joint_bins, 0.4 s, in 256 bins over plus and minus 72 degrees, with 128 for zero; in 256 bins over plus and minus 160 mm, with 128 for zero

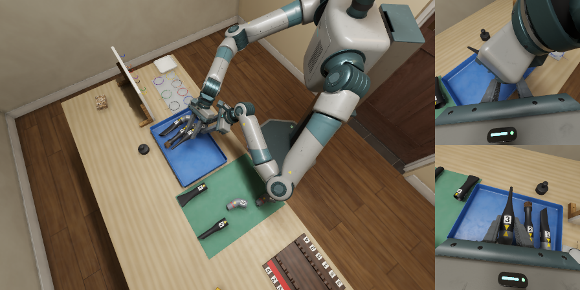R joints 69 -7 -84 75 -132 58 38, 649 309 112, 37 51 -78, 76 -65 -6, 36. L joints 27 49 -43 135 19 -85 -122, 584 268 116, 71 -1 -71, -1 -100 1, 36. Torso joints 750. Camera 449 768 995, 6 -42 -90, -99 -12 -1

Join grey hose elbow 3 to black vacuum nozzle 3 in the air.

128 128 128 127 128 128 127 51 128 128 128 129 128 128 128 108 128
